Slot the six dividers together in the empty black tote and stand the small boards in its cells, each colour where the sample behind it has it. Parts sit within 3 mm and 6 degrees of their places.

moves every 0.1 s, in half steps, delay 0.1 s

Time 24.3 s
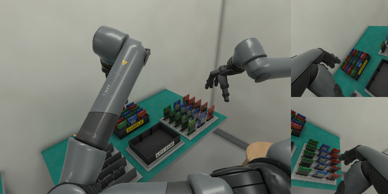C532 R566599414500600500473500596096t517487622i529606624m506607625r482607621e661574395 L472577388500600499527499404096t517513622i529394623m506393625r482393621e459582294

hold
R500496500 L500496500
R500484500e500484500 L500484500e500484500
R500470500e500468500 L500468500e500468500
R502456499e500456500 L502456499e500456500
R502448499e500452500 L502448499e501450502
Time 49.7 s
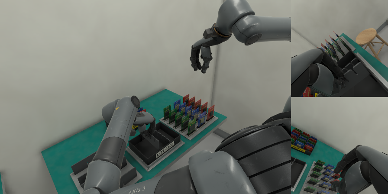C532 R545569410500600500458500591017t517530624i525564625m506564624r487540567e642544407 L491637397507599513420513442000t516460622i524446624m506447624r487458557e469589291

L502504499499500498500
L500504500493500495500
L497508503489500493500
L498514504
L500522503497500497500
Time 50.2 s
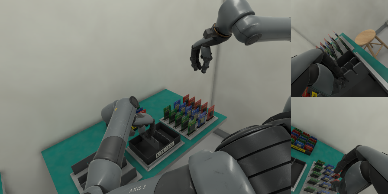C532 R545569410500600500458500591017t517530624i525564625m506564624r487540567e642544407 L491638397509599510420513441000t516460622i524446624m506447624r487458557e469590293

L500528500
L500532500
L500530500
L500526500t505470485i498519491r500499500
L500516500
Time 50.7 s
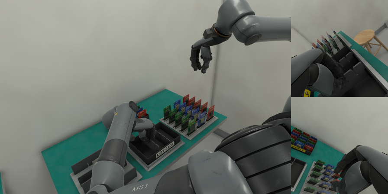C532 R545569410500600500458500591017t517530624i525564625m506564624r487540567e642544407 L491645397511599507420514441000t516460622i524446624m506447624r487458557e471592295

L500508500
L500504500
hold
hold
hold
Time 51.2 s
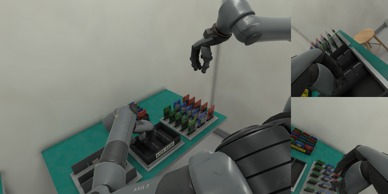C532 R545569410500600500458500591017t517530624i525564625m506564624r487540567e642544407 L491648398511599508420513441000t516460623i524447624m506447624r486457557e472593295

L502502499t502484494i499510496m500508496
Lt500499500i500501500m500501500
L500502500t500501500i500499500m500499500
Lt500501500i500498500m500498500
L500502500t500501499i500498499m500498499
L500496500t500502500i500497500m500497500
L500480500t500503500i500497500m500497500
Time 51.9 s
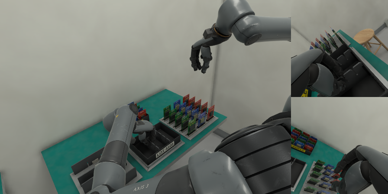C532 R545569410500600500458500591017t517530624i525564625m506564624r487540567e642544407 L491648398511599508420513441002t516463623i524444625m506444624r486457557e472593295

L499462498500498500500t500502500i500498500m500498500e488482495
L489458496500492500500i500498500m500498500r500502504e484478487
L478462495500482500500i500499500r500501505
L464474491498472501500r500501505
L454488489498466501500t501501501r500501505
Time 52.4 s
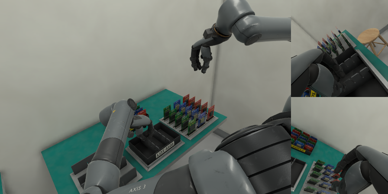C532 R545569411500600500458500591017t517530624i525564625m506564624r487540567e642544407 L487639397510599508426513434008t516465623i525441625m506441624r487458561e469589292

L450496490500462500500r500501505
L450498490499460498500r500501504
L450500490497460500500
L450500490498462501500
L450500490498462501500
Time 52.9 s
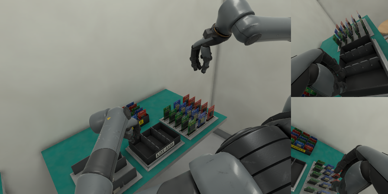C532 R545569410500600500458500591017t517530624i525564625m506564624r487540567e642544407 L474639394507599509454511412009t517466624i525441625m506441624r487460566e467587282

L451500488498462501500
L449500488498460501500
L450500490498460501500
L450500490498462501500
L450500490498462501500
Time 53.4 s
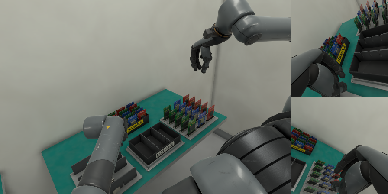C532 R545569410500600500458500591017t517530624i525564625m506564624r487540567e642544407 L460638391503600509489510401009t517466624i525441625m506441624r487460566e467585276

L450500490498460501500
L450500490498460501500
L451500488498460501500
L451500488498462501500
L450500490498462501500
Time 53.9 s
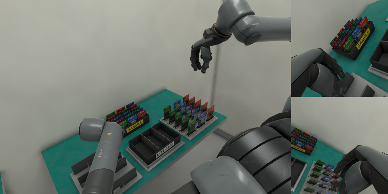C532 R545569410500600500458500591017t517530624i525564625m506564624r487540567e642544407 L446638388499600508525508403009t517466624i525441625m506441624r487460566e469588273

L450502490498460501500
L450502490498460501500
L454504491500464500500
L461514493500470500500
L474522493498478501500
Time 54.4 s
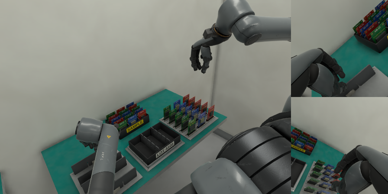C532 R545569410500600500458500591017t517530624i525564625m506564624r487540567e642544407 L433639386497600506557507418009t517466624i525441625m506441624r487460566e472593275

L487516497
hold
hold
L502498499500500500500
L500502500t500497500i500502500m500502500
L499524498t500495500i500505500m500504500
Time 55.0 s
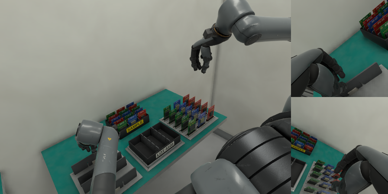C532 R545569410500600500458500591017t517530624i525564625m506564624r487540567e642544407 L430642385496600505562507422009t517466624i525441625m506441624r487460566e473595277

L499544498t500495500m500504500
L499538498t500495500i500505500m500504500
L500516500t500499500i500505500m500505500
Lt500494498i500503499m500502499
Lt502480492i499509496m500507496r500500498
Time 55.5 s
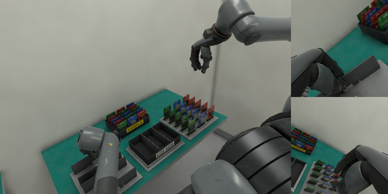C532 R545569410500600500458500591017t517530624i525564625m506564624r487540567e642544407 L430649385496600505562507422000t517463624i524446625m506446625r487460566e475597277

Lt505467484i499514493m500512492r500500497
L500496500t505465481i499517491m500515491
L500476500i499518491r500500497
L500448500t506467482r500500497
L500420500t506467483
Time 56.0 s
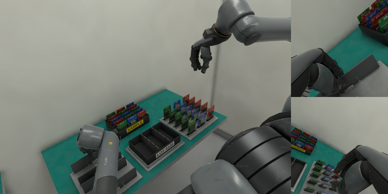C532 R545569411500600500458500591017t517530624i525564625m506564624r487540567e642544407 L430647385496600505562507422000t516459623i524446624m506446624r487460563e474597277

L507406502r500500497
L541430505
L577462512e500498497
L598486515r500499498
L605496517
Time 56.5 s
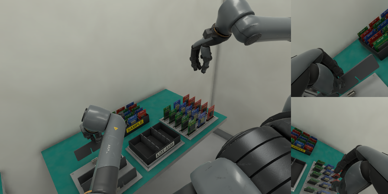C532 R545569410500600500458500591017t517530624i525564625m506564624r487540567e642544407 L441629386495600506562507422000t516459623i524446624m506446624r487460559e472593275

L606502516
L606502516r500499499
L605500514
L606500516
L605500517e517524536
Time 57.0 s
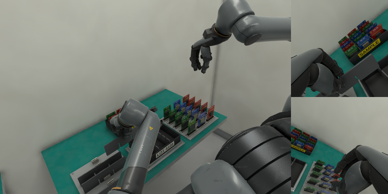C532 R545569410501600500458500591017t517530624i525564625m506564624r487540567e642544407 L467629390496600506562507422000t516459623i524446624m506446624r487458557e476600279

L605500517e518524540
L606500516e524526545
L601502515e530524545
L584508511e528520537
L562514509e522516526
